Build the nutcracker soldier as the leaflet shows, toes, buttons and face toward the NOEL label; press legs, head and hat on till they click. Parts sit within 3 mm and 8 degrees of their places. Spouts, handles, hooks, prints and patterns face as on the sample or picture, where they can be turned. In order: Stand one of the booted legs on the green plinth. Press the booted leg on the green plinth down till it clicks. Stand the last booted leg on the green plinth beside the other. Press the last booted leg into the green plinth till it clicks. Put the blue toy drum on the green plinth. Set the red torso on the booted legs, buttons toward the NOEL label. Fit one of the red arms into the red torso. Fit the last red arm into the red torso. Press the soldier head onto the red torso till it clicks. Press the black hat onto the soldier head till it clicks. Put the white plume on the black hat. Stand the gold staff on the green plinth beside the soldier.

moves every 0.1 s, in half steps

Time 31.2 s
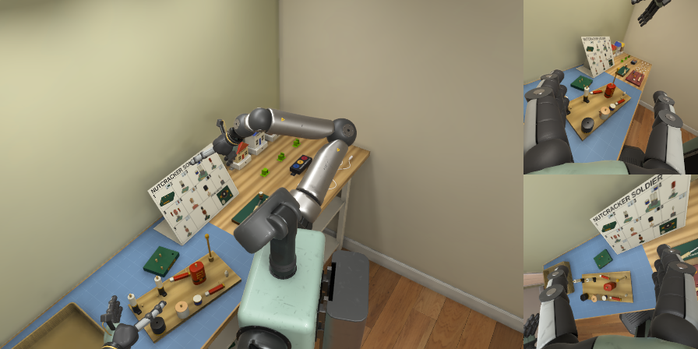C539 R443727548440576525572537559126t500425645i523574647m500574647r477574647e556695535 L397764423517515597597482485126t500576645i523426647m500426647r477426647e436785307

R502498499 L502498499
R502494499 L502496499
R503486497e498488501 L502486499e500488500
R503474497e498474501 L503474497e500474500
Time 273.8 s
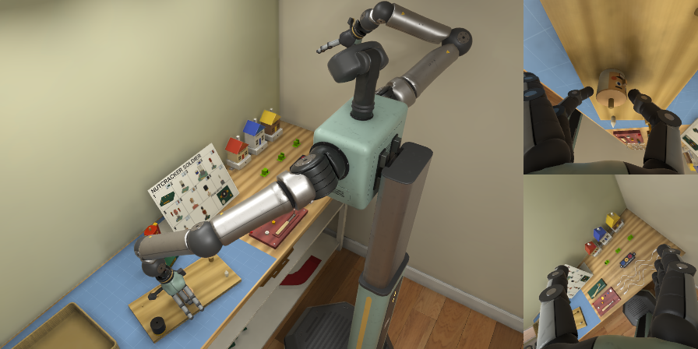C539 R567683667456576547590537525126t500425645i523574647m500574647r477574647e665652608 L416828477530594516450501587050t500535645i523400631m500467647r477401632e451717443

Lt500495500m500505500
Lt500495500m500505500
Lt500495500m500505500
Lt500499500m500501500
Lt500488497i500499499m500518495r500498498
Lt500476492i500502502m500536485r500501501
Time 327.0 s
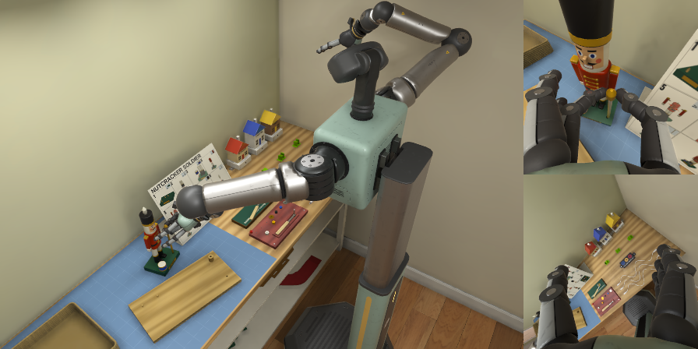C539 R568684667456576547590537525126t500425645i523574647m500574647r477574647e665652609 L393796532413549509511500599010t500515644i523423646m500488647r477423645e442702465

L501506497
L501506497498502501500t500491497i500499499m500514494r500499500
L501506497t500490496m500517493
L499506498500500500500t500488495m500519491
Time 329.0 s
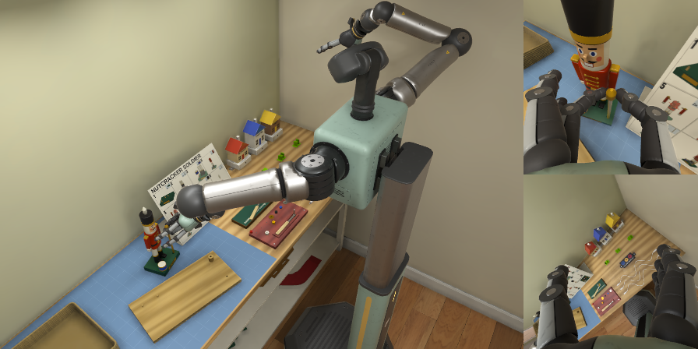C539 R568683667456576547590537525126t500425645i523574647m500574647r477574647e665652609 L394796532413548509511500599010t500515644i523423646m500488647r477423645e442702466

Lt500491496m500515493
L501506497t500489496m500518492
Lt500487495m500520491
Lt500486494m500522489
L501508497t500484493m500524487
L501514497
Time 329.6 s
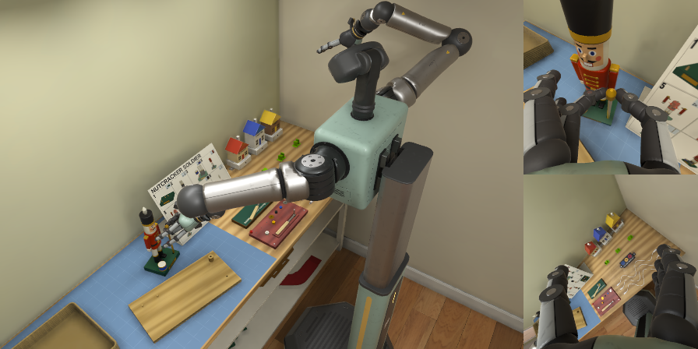C539 R568684667456576547590537525126t500425645i523574647m500574647r477574647e665652609 L394796532413548509511500599008t500515644i523422645m500488646r477422645e442703466

L502520495m500524488
L502526495
L502528495
L496508500m500516492
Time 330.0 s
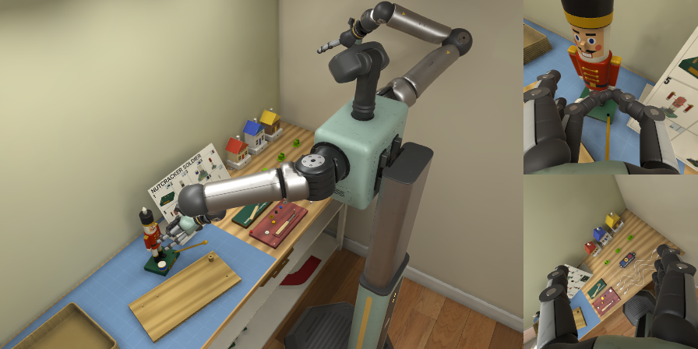C539 R568684667456576547590537524126t500425645i523574647m500574647r477574647e665652609 L394800532413549509511500599000t500509642i523422645m500497643r477422645e442704468

Lt500505503i500481489m500493504r500481489
Lt500501503i500475484m500497504r500475484
L505496496t500500502m500499503
Lt500497501m500502501
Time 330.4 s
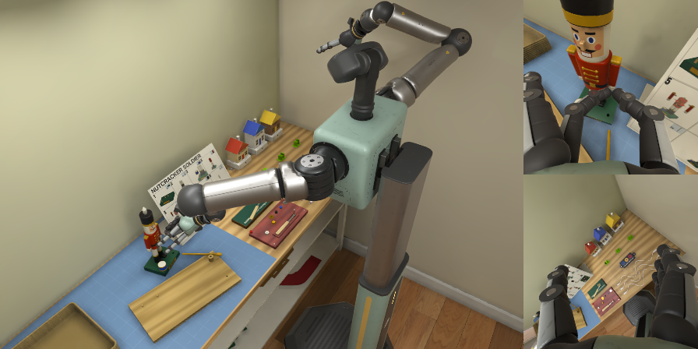C539 R568683667456576547590537525126t500425645i523574647m500574647r477574647e665652609 L394800532413549509511500599000t500511645i523401632m500494646r477401632e442704468

Lt500496500
Lt500495500i500499499
Lt500494498i500501501m500510496r500500499
Lt500496498i500506505m500508497r500505504
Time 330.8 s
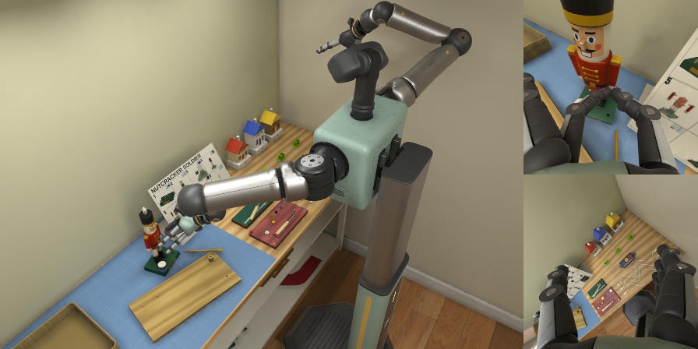C539 R567684667456576547590537524126t500425645i523574647m500574647r477574647e665652609 L394800532413549509511500599000t500508645i523398629m500494647r477399631e442704468

Lm500507497
Li500506505
R503498497 Li500506504r500499499
Lt500497499m500505498
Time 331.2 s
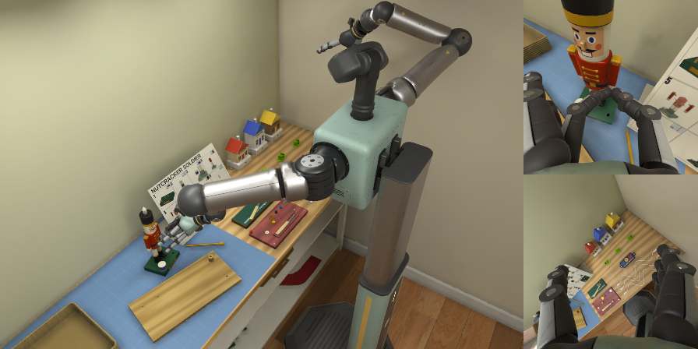C539 R568683667456576547590537525126t500425645i523574647m500574647r477574647e665652609 L394800532413549509511500599000t500509645i523405635m500495647r477407637e442704468

Li500504502
Li500502502
hold
Lt500498498i500501501
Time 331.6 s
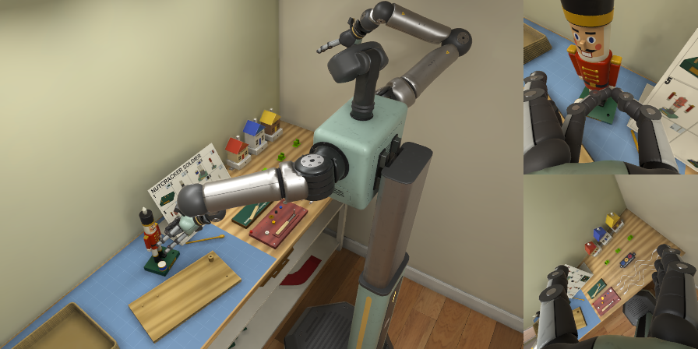C539 R568683667456576547590537525126t500425645i523574647m500574647r477574647e665652609 L394800532413549509511500599000t500509645i523408638m500495647r477407637e442704468

hold
Li500499499
Li500500499r500497498
Lt500503501i500499499m500498500
Lt500518506i500496497m500478506r500496497
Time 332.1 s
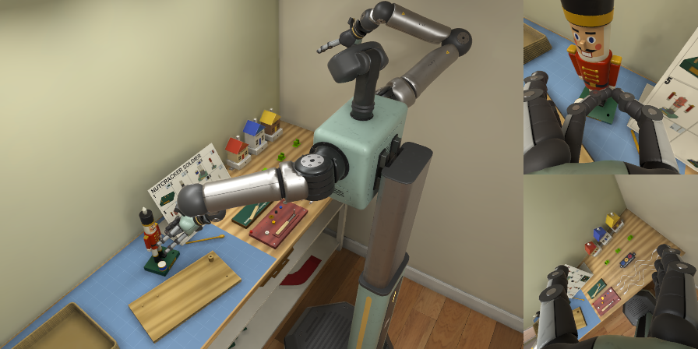C539 R568683667456576547590537525126t500425645i523574647m500574647r477574647e665652609 L394800532413549509511500599000t500510645i523409638m500495647r477406637e442704468

Lt500542507i500492495m500453506r500496497
Lt500557501i500491493m500447502r500496496
Li500493494m500453495r500496496
Lt500531494m500469493r500496497
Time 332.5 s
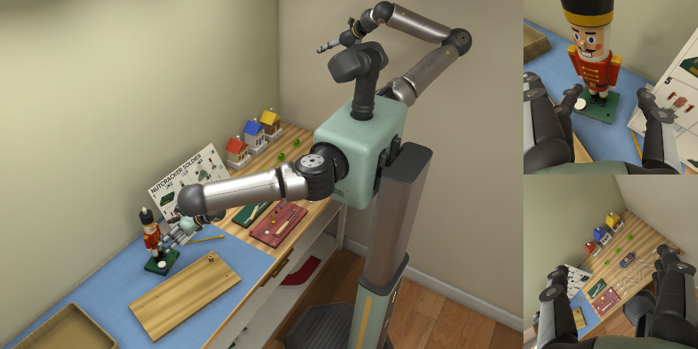C539 R568683667456576547590537525126t500425645i523574647m500574647r477574647e665652609 L394800532413549509511500599098t500558651i523401633m500443652r477404635e442704468

Lt500517495r500494494
Lt500510496m500493497
Lt500505498m500499499
L510504502500498494500t500499498m500504499
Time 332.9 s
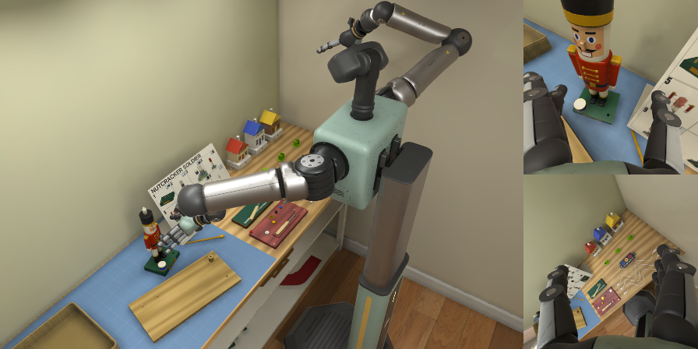C539 R568683667456576547590537525126t500425645i523574647m500574647r477574647e665652609 L394800532413549509511500599126t500574646i523402633m500427647r477402633e442704468

L521512509499496487500t500494499m500507500
L532520515500494478500t500491499m500509500
L541526520499492470500t500490499m500510500
L546530522497490467500t500491500m500510500
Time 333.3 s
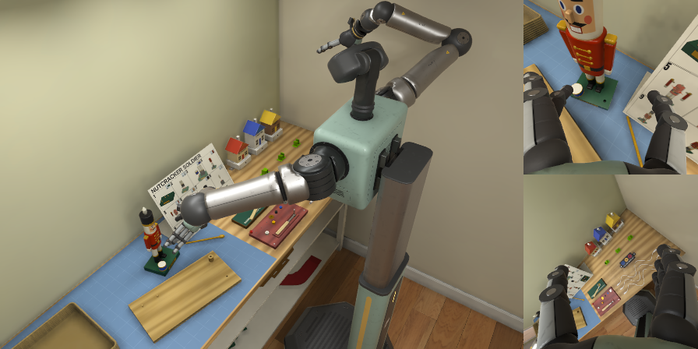C539 R568683667456576547590537525126t500425645i523574647m500574647r477574647e665652609 L401805535421561506507500600110t500565645i523402633m500437647r477402633e444712466

L549532523497490467500t500493500m500510500
L547530524497490467500t500493500m500511500
L547530524497490467500t500494500m500511500
L549532525497488467500t500493499m500511497
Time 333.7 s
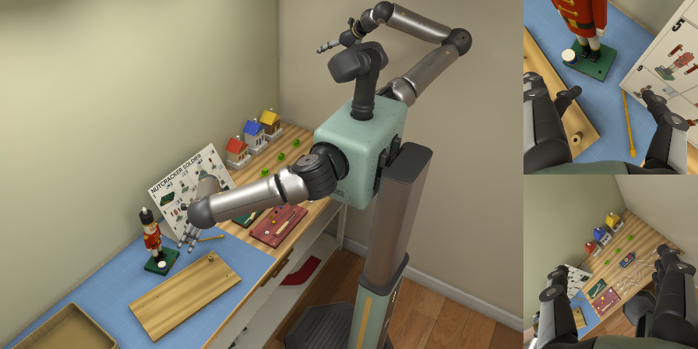C539 R568684667456576547590537524126t500425645i523574647m500574647r477574647e665652609 L411812541439579499500501600089t500557645i523402633m500450647r477402633e446721473

L549532523497490467500t500493500m500511493
L547530524499490466500t500492500m500511489
L547530524499490466500t500492499m500510487
L545530525497490467500t500491495m500510490
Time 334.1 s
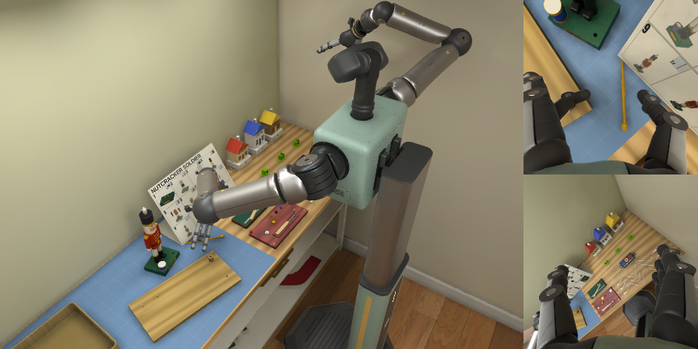C539 R568684667456576547590537524126t500425645i523574647m500574647r477574647e665652609 L422820546461592493493504600066t500549645i523402633m500465636r477402633e448725482

L545532525497490467500t500491492m500510495
L544532523500492468500t500491489m500510498
L541530522500492470500t500491487m500505499
L536524518498492475500t500490491m500505500
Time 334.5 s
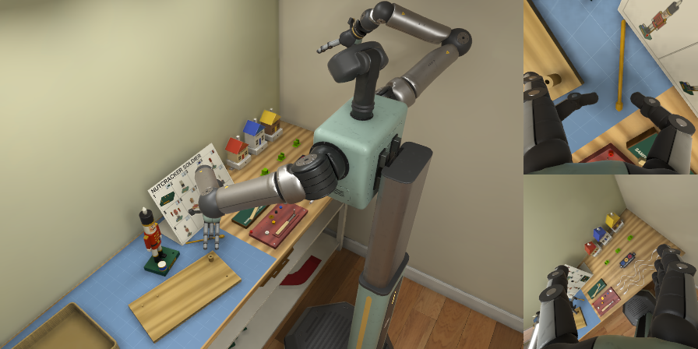C539 R568684667456576547590537524126t500425645i523574647m500574647r477574647e665652609 L431827552484598490487508599042t500536634i523402633m500476631r477402633e451728491

L527516513499494481500t500491495
L513508505500498489500t500493498
L504502500t500494500
Lt500494501
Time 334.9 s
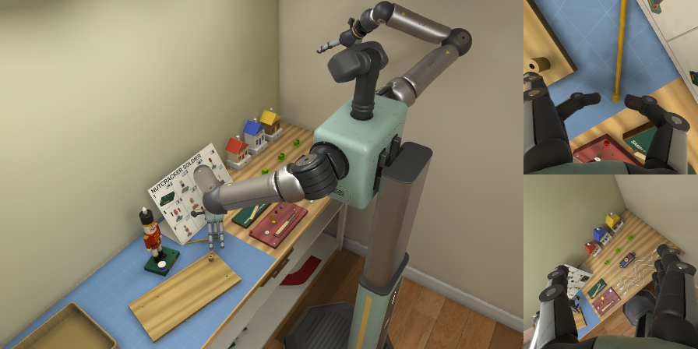C539 R568684667456576547590537524126t500425645i523574647m500574647r477574647e665652608 L435830554494599488486511598031t500527628i523402633m500479631r477402633e453729496

Lt500496500m500503499r500496497
Lt500501500m500500499r500495496
Lt500499500m500499500
Li500498498
Lt500498500
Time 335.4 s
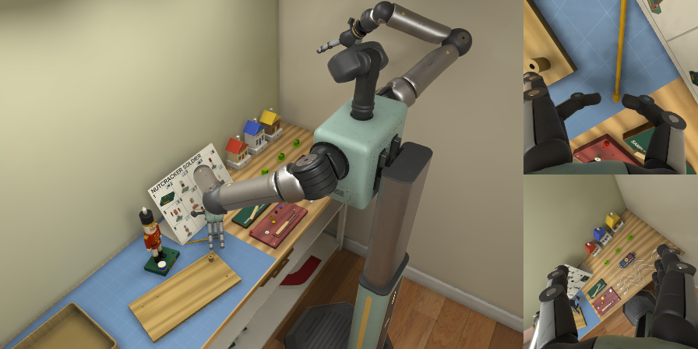C539 R568684667456576547590537524126t500425645i523574647m500574647r477574647e665652608 L435830554494599489486510598027t500524629i523403634m500479630r477398630e453729496

hold
Li500497498
hold
Li500496497
Li500495496
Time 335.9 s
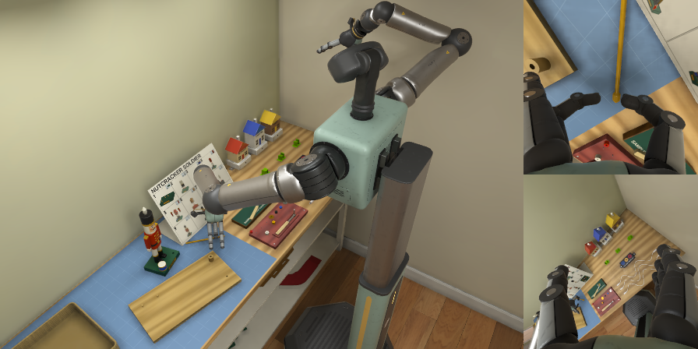C539 R568684667456576547590537524126t500425645i523574647m500574647r477574647e665652609 L435829554494599489486510598027t500523629i523401632m500479631r477398630e453729496

hold
hold
L493508503500496500500
L486520508500492500500
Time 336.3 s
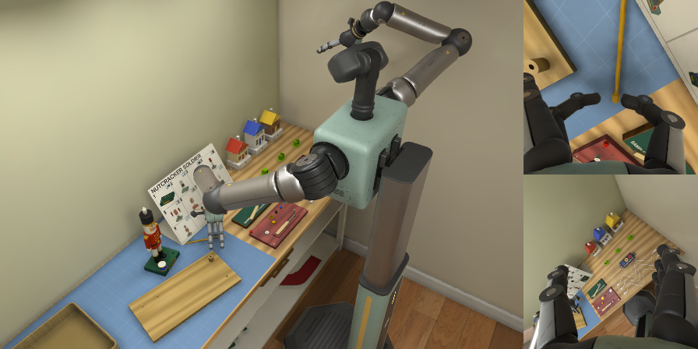C539 R568683667456576547590537524126t500425645i523574647m500574647r477574647e665652609 L435830554494599488485511598027t500523629i523397629m500479631r477398630e454730497

L490530506
L496534502
L501534497
L500530496
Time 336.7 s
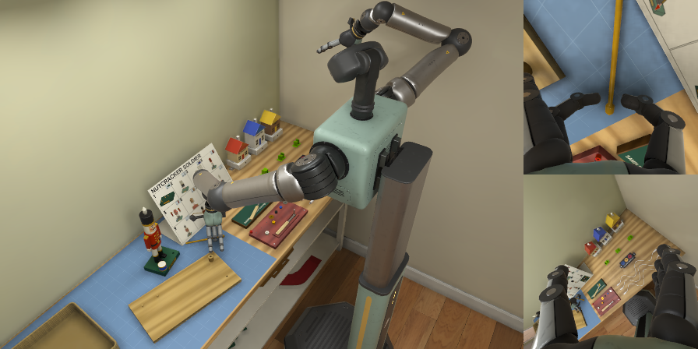C539 R568684667456576547590537524126t500425645i523574647m500574647r477574647e665652609 L433837555494599488482511598027t500523629i523397629m500479631r477398630e457732502

L501520497
L501512497
hold
hold
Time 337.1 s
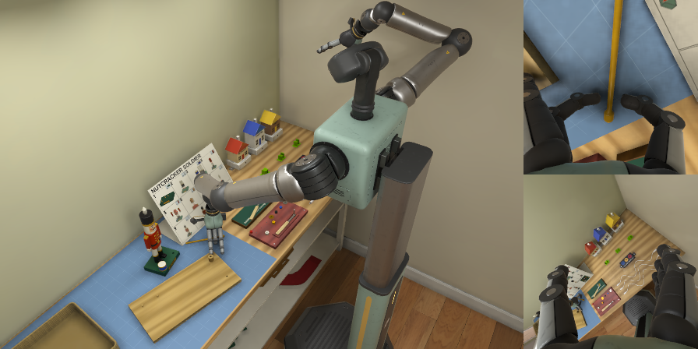C539 R568684667456576547590537524126t500425645i523574647m500574647r477574647e665652608 L433841556494599488482511598026t500523629i523397629m500479631r477398630e458733503

L500500496
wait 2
L500504496
L500508496t500500501
hold
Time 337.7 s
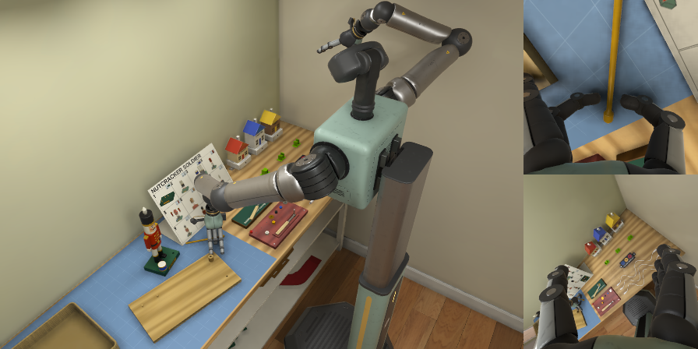C539 R568683667456576547590537524126t500425645i523574647m500574647r477574647e665652609 L433841556494599489482510598026t500522628i523397629m500479631r477398630e458733503

Lt500501502
hold
Lt500502503i500501501
L502506495
L505504496i500501501
L509502496t500501502m500502500
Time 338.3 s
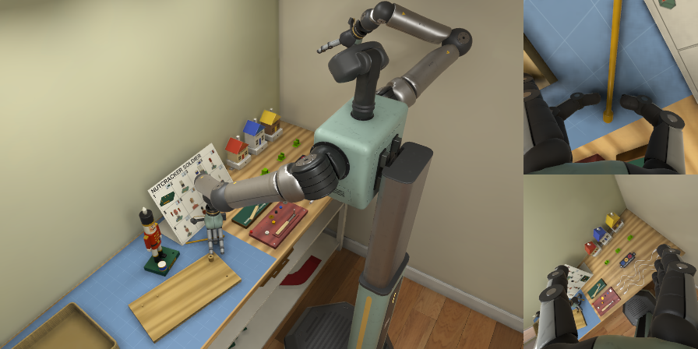C539 R568684667456576547590537525126t500425645i523574647m500574647r477574647e665652609 L433841556494599489482510598025t500522628i523397629m500479631r477398630e458733503

Lt500497501m500505500
Lt500496501
Lm500505500
Lt500497501m500505500
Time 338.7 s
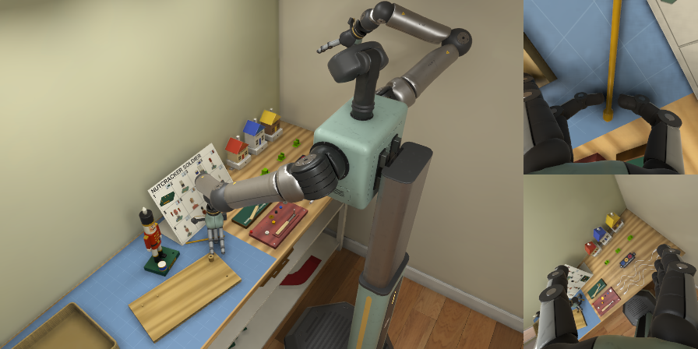C539 R568684667456576547590537525126t500425645i523574647m500574647r477574647e665652609 L434841556494599489482510598018t500519628i523397629m500483631r477398630e458734503

Lt500498501m500505500
Lt500497501m500505500
Lt500497500m500505500
Lt500497500m500505500
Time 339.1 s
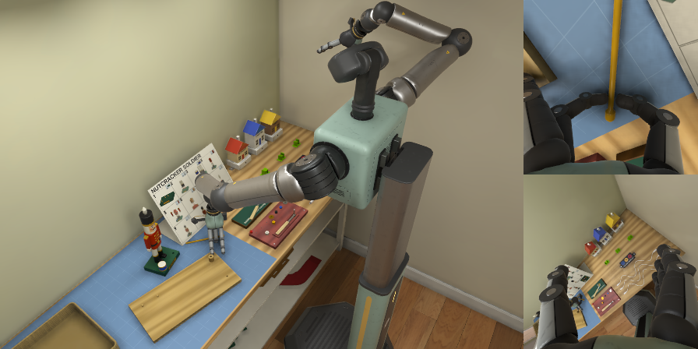C539 R568684667456576547590537524126t500425645i523574647m500574647r477574647e665652609 L434841556494599489482510598008t500515628i523397629m500490631r477398630e458734503

Lt500496500m500505500
Lm500505500
Lt500501500m500501499r500499499
Lt500500499i500503502m500504496r500501501
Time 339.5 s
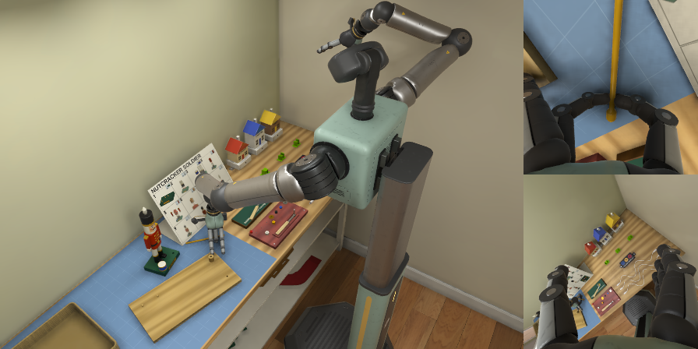C539 R568684667456576547590537524126t500425645i523574647m500574647r477574647e665652609 L434841556494599488482511598004t500514628i523397629m500492631r477399630e458734503

Lt500499499i500506505m500505496r500505504
Lt500497499i500506505m500505497r500507505
Li500506505r500507505
Li500506505m500504499r500507505
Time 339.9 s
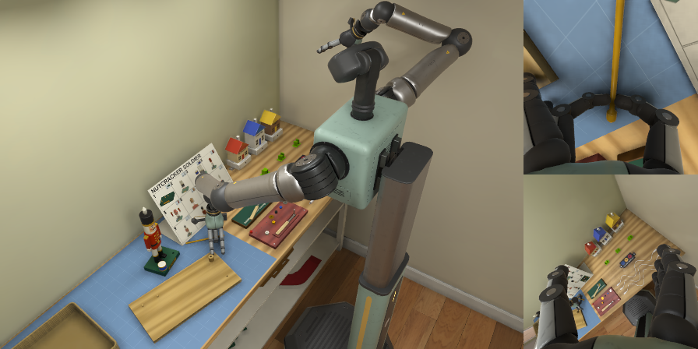C539 R568684667456576547590537524126t500425645i523574647m500574647r477574647e665652609 L434841555494599488482511598003t500514628i523399630m500493630r477406636e458734503

Li500506505r500507504
Lm500505498r500507504
L502500499i500506505r500507504
L504494498
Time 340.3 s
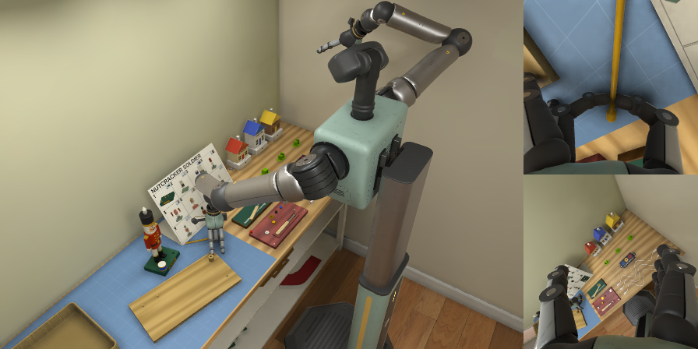C539 R568684667456576547590537524126t500425645i523574647m500574647r477574647e665652609 L434841555494599487482512598003t500514628i523400631m500493630r477414641e458734503

L504486500i500506505r500505503
L504476500i500506505
L506468500i500506505
L506466498i500506504
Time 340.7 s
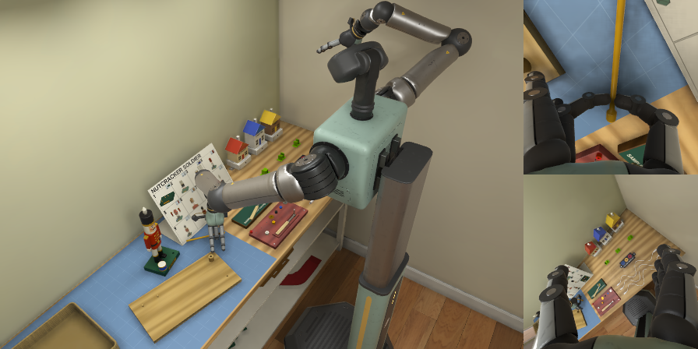C539 R568684667456576547590537525126t500425645i523574647m500574647r477574647e665652609 L435836556494599488482511598003t500514628i523406637m500493630r477418643e456732501

L506470498i500503502
hold
L502494499
hold
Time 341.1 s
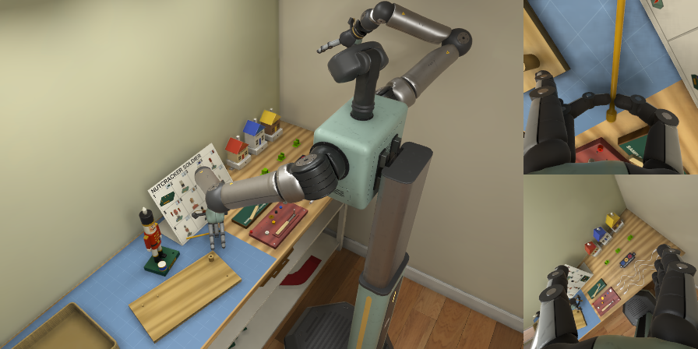C539 R568683667456576547590537524126t500425645i523574647m500574647r477574647e665652608 L436833556494599488482511598003t500514628i523412641m500493630r477418643e455731499

hold
L501482497
L501464497
L496450495506494500500
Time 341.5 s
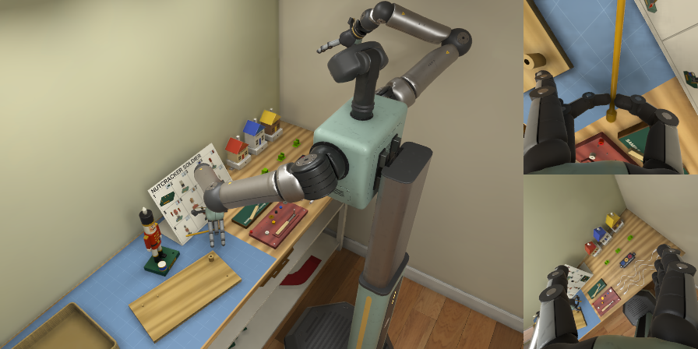C539 R568684667456576547590537524126t500425645i523574647m500574647r477574647e665652609 L436828556494599489482510598003t500514628i523412641m500493630r477418643e454729498

L492446490513486499500
L487458484522478500500
L483474479530472499500
L480484478534466499500
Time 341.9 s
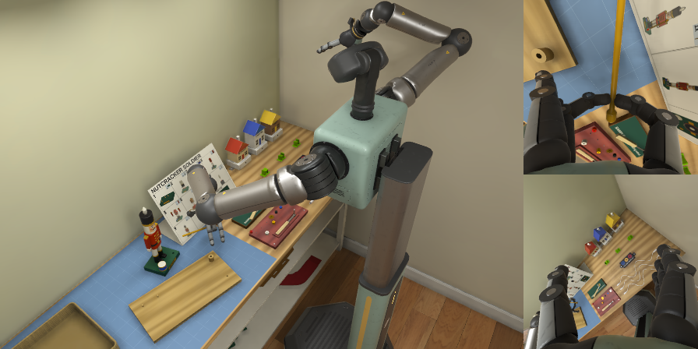C539 R568684667456576547590537525126t500425645i523574647m500574647r477574647e665652608 L433821554495600503468496595003t500514628i523412641m500493630r477418643e449727483

L479486481534466499500
L479486481532466500500
L479484481532466500500
L480486482535466501500
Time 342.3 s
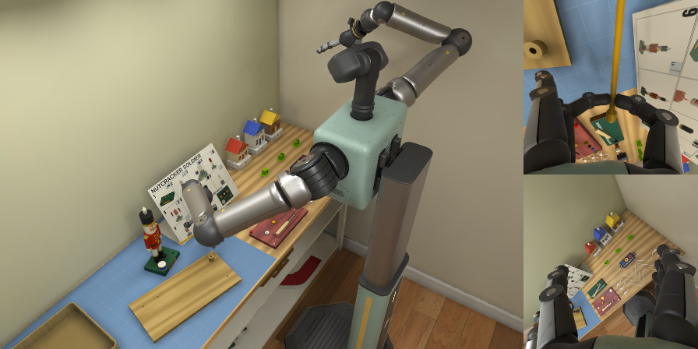C539 R568683667456576547590537525126t500425645i523574647m500574647r477574647e665652609 L428817550491596528442472576003t500514628i523412641m500493630r477418643e450729462

L482486482535468501500
L481486480535468501500
L481486480535466501500
L482488482534466499500
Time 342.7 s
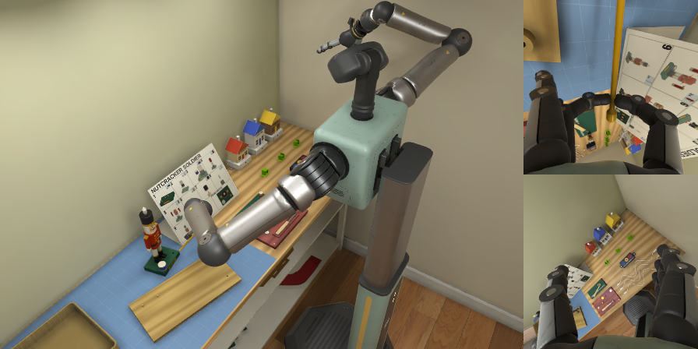C539 R568683667456576547590537525126t500425645i523574647m500574647r477574647e665652609 L423814547482586548425456550003t500514628i523412641m500493630r477418643e456729444

L482488484534466499500
L482488484533468501500
L482486482533468501500
L482486484535466501500
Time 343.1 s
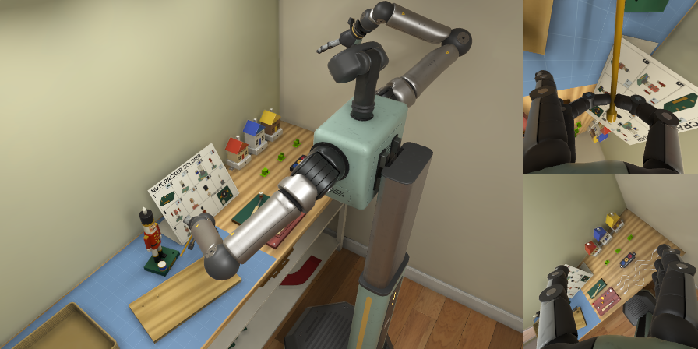C539 R568683667456576547590537525126t500425645i523574647m500574647r477574647e665652609 L420812544471574560417449522003t500514628i523412641m500493630r477418643e462729432

L482486484535466501500
L485488485533468501500
L482486484533466501500e521512483
L482486484535466501500
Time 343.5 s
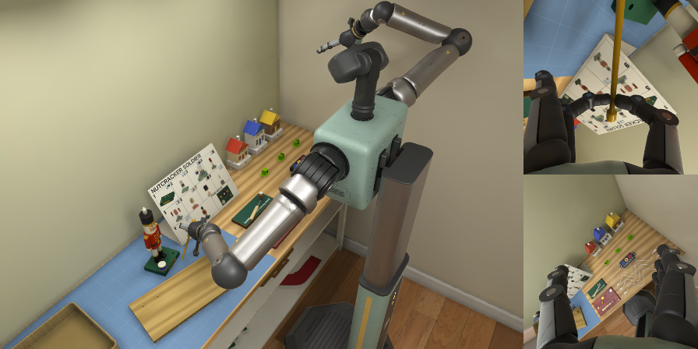C539 R568683667456576547590537525126t500425645i523574647m500574647r477574647e665652609 L415808541452556568416449483003t500514628i523412641m500493630r477418643e467731427

L483488485535466501500
L483488485533466501500
L483486485533466501500
L483486485535466501500
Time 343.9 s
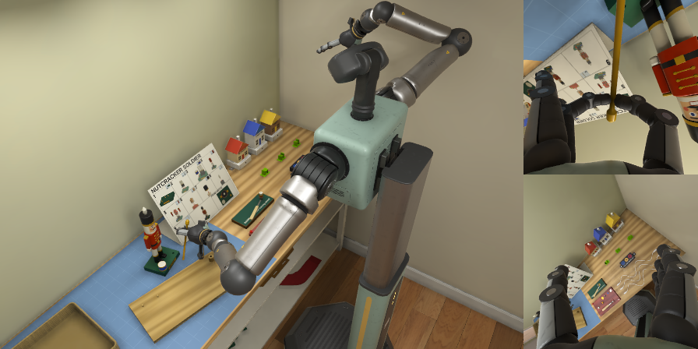C539 R568683667456576547590537525126t500425645i523574647m500574647r477574647e665652609 L410806538435539565424458451003t500514628i523412641m500493630r477418643e472737426

L484488487535466501500
L484488487533466501500
L484488487533466501500
L484486487533466501500
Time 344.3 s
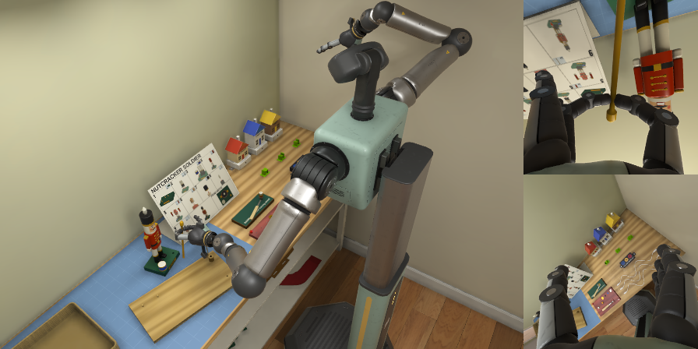C539 R568683667456576547590537525126t500425645i523574647m500574647r477574647e665652609 L406803535420524555440474424003t500514628i523412641m500493630r477418643e479747430

L484486487533466501500
L484488487530466500500
L485488489530470499500
L487490490524476501500
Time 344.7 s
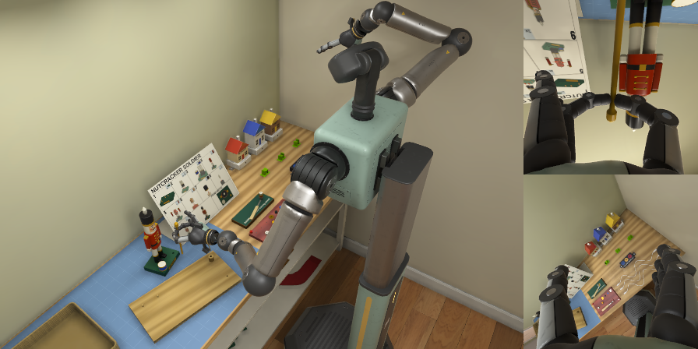C539 R568683667456576547590537524126t500425645i523574647m500574647r477574647e665652609 L402801533410515541458491410003t500514628i523412641m500493630r477418643e486757438

L492492492518482501500
L496494495509490501500
hold
hold
hold
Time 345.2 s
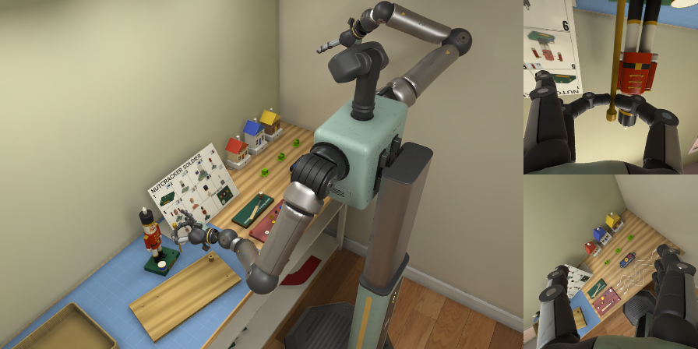C539 R568683667456576547590537525126t500425645i523574647m500574647r477574647e665652609 L401800532407512534466498406003t500514628i523412641m500493630r477418643e488760442

L489502500502500499500
L477504503
L470504506503500501500
L470506506503500501500
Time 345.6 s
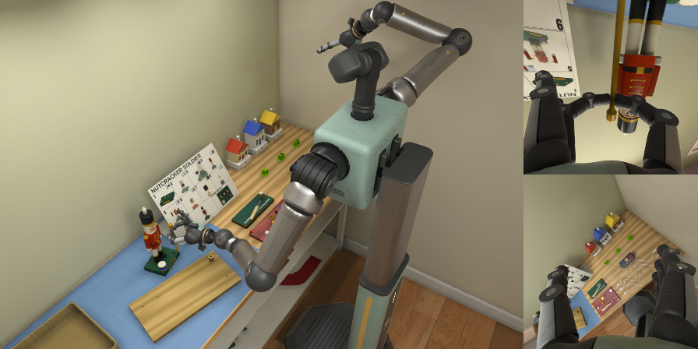C539 R568683667456576547590537524126t500425645i523574647m500574647r477574647e665652609 L396801533407511534466500406003t500514628i523412641m500493630r477418643e487761444

L475506502502500499500
L480506500502500499500
L485508500
L489510500
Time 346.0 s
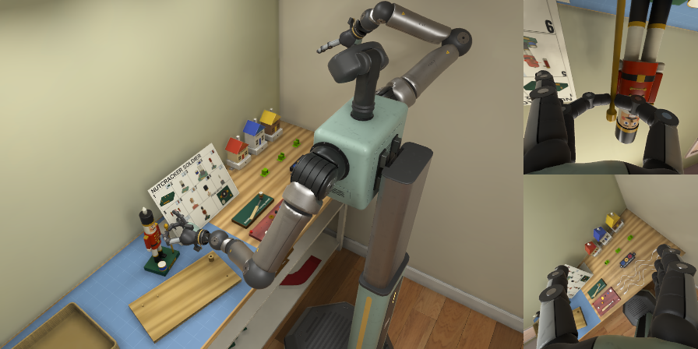C539 R568683667456576547590537525126t500425645i523574647m500574647r477574647e665652609 L392802534407511534466501406003t500514628i523412641m500493630r477418643e486761447

L496506500
hold
hold
L501500497
L501502497
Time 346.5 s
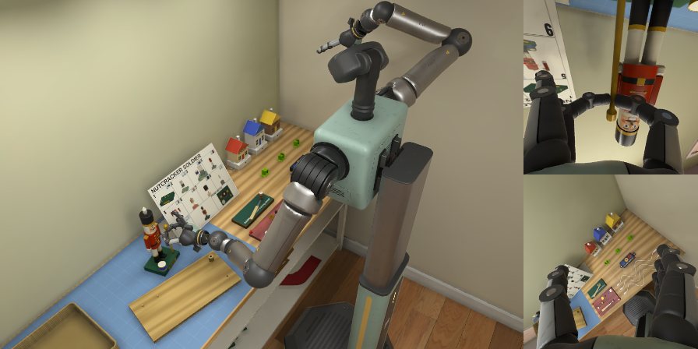C539 R568683667456576547590537525126t500425645i523574647m500574647r477574647e665652609 L391803534407511534466501406003t500514628i523412641m500493630r477418643e486761448

L499504498
L499506498
L501506497
L501504497
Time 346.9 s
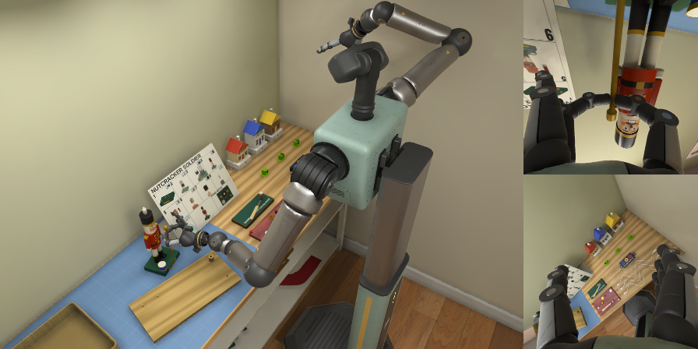C539 R568683667456576547590537524126t500425645i523574647m500574647r477574647e665652609 L391805534407511534466501406003t500514628i523412641m500493630r477418643e486762449

L501502497
hold
hold
L501504497
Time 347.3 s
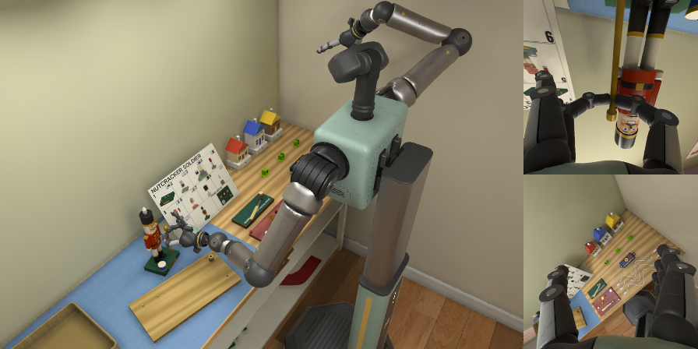C539 R568683667456576547590537525126t500425645i523574647m500574647r477574647e665652609 L391805534407511534466501406003t500514628i523412641m500493630r477418643e486762449

L501508497
L499510498499500503500
L499510498
L499510498
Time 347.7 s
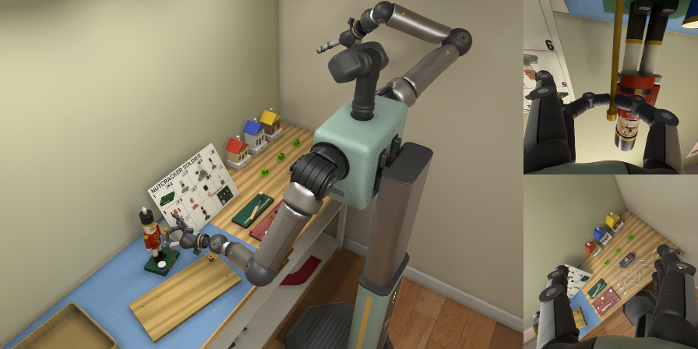C539 R568683667456576547590537525126t500425645i523574647m500574647r477574647e665652609 L390808534406510534466500406003t500514628i523412641m500493630r477418643e487763451

L501508497
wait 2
Lm500504498
Lt500498500i500497498m500503499r500499499
Lt500499500i500499499m500501500r500499500
Lt500501500i500499500m500500499r500499500
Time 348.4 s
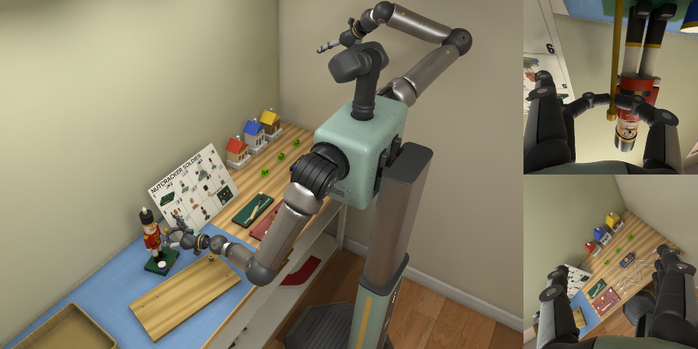C539 R568684667456576547590537524126t500425645i523574647m500574647r477574647e665652609 L391809534406510534466500406003t500514628i523412641m500493631r477417643e487763451

Lm500499499r500501500
Lt500501499i500499499
Lt500501500m500499500
Lt500504500i500502501m500497500
